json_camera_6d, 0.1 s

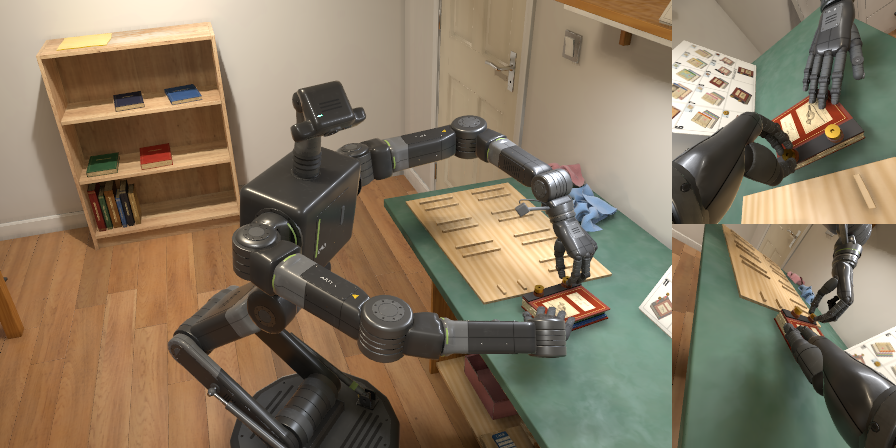R 447 278 1355, 16 72 68, 37 -68 63, 29, tips 55 104 74, 26 143 96, 5 153 102, -18 145 97, -40 123 85. L 551 126 1470, 6 85 52, -44 -44 78, 12, tips 18 -33 124, 23 -61 125, 6 -59 124, -10 -43 56, -22 -41 51. Base. Camera 955, -6 -86 -51
{"right": {"position": [0.447, 0.278, 1.355], "rotation": [-0.917, -0.151, 0.370, 0.368, -0.679, 0.635], "gripper": 0.029, "thumb": [0.055, 0.104, 0.074], "index": [0.026, 0.143, 0.096], "middle": [0.005, 0.153, 0.102], "ring": [-0.018, 0.145, 0.097], "little": [-0.040, 0.123, 0.085]}, "left": {"position": [0.551, 0.126, 1.470], "rotation": [-0.897, 0.271, -0.349, -0.438, -0.444, 0.782], "gripper": 0.012, "thumb": [0.018, -0.033, 0.124], "index": [0.023, -0.061, 0.125], "middle": [0.006, -0.059, 0.124], "ring": [-0.010, -0.043, 0.056], "little": [-0.022, -0.041, 0.051]}, "base": [0.000, 0.000, 0.000]}

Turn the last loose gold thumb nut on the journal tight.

{"right": {"position": [0.445, 0.289, 1.359], "rotation": [-0.919, -0.159, 0.361, 0.375, -0.635, 0.676], "gripper": 0.014, "thumb": [0.056, 0.104, 0.075], "index": [0.026, 0.143, 0.096], "middle": [0.005, 0.131, 0.121], "ring": [-0.018, 0.145, 0.097], "little": [-0.040, 0.123, 0.085]}, "left": {"position": [0.552, 0.127, 1.470], "rotation": [-0.919, 0.249, -0.306, -0.390, -0.453, 0.802], "gripper": 0.000, "thumb": [0.015, -0.038, 0.122], "index": [0.023, -0.057, 0.124], "middle": [0.006, -0.057, 0.123], "ring": [-0.010, -0.043, 0.055], "little": [-0.021, -0.041, 0.051]}, "base": [0.000, 0.000, 0.000]}
